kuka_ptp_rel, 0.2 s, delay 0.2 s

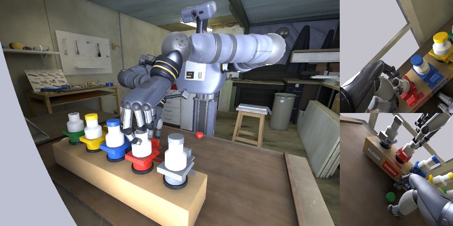R joints 74 11 -85 84 41 -73 68, 597 54 58, 1 1 -100, 99 17 1, 54, tips 15 12 125, 24 81 126, 6 81 126, -10 40 66, -22 39 59. L joints 95 24 -96 64 74 -55 37, 732 121 168, 3 0 -100, -98 18 -3, 18, tips 16 -26 124, 25 -59 125, 4 -59 124, -10 -43 56, -22 -42 50. Torso joints 663. Base. Camera 972 344 321, -82 -49 -29, -51 86 0

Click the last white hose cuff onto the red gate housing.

R: PTP_REL {A1 0.02, A2 0.05, A3 0.02, A4 0.13, A5 -0.01, A6 -0.07, A7 0.05}
R: GRIP(54.4)
L: PTP_REL {A1 0.43, A2 0.10, A3 0.26, A4 0.19, A5 0.20, A6 -0.54, A7 -0.14}
L: GRIP(3.0)
